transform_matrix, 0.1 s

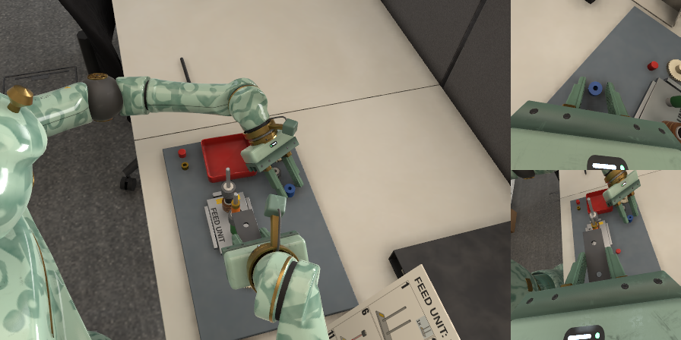R 473 -97 197, 23 67 -71, 95 -33 0, 35. L 663 24 34, 9 -70 -70, -99 -12 -1, 37. Camera 264 -371 866, 35 46 -81, 82 -57 3
right matrix: 0.229 0.945 0.232 0.473 0.667 -0.326 0.670 -0.097 0.709 0.001 -0.706 0.197; gripper: 0.035
left matrix: 0.073 -0.993 0.090 0.663 -0.701 -0.115 -0.704 0.024 0.710 -0.012 -0.704 0.034; gripper: 0.037

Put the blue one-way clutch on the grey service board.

right matrix: 0.229 0.946 0.231 0.473 0.668 -0.326 0.670 -0.097 0.708 0.001 -0.706 0.197; gripper: 0.000
left matrix: 0.073 -0.993 0.091 0.663 -0.701 -0.116 -0.704 0.024 0.709 -0.012 -0.705 0.039
